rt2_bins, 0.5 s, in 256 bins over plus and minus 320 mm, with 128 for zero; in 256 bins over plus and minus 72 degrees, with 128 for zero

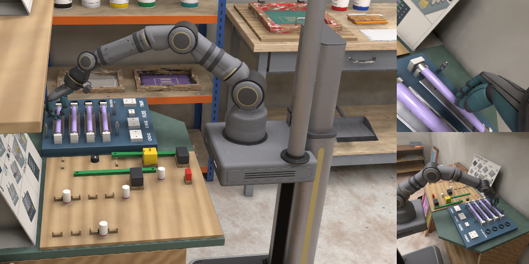R 656 -135 68, 1 -1 -100, 100 0 1, 0, tips 13 33 104, 17 46 105, 3 44 103. Base. Camera 558 1709 969, -18 -87 -46, -98 17 5

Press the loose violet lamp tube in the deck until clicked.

0 128 128 132 128 128 128 255 128 130 127 128 126 127 128 127 127 128 128 128
